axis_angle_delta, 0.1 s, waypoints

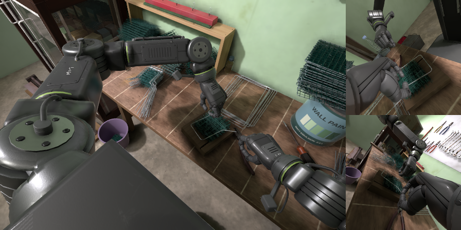R 387 29 100, 20 35 -91, 45 79 40, 0, tips 14 33 90, 16 42 91, 6 37 57, -8 34 51, -18 34 46. L 445 174 85, 0 -3 -100, 26 97 -3, 6, tips 14 -26 90, 15 -53 92, 6 -36 62, -8 -33 55, -18 -33 50. Camera 109 47 539, 45 38 -81, 64 -77 0

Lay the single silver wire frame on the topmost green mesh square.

right position: 0.0 0.1 0.0; gripper: 0.0; thumb: 0.1 0.2 -0.1; index: 0.1 -0.2 -0.1; middle: 0.0 0.0 0.0; ring: 0.0 0.0 0.0; little: 0.0 0.0 0.0
left position: 0.0 0.0 0.5; rotation: -0.60 0.80 0.07 0.4; gripper: 0.6; thumb: 0.0 0.0 0.0; index: 0.0 0.0 0.0; middle: 0.0 0.0 0.0; ring: 0.0 0.0 -0.1; little: 0.0 0.0 0.0
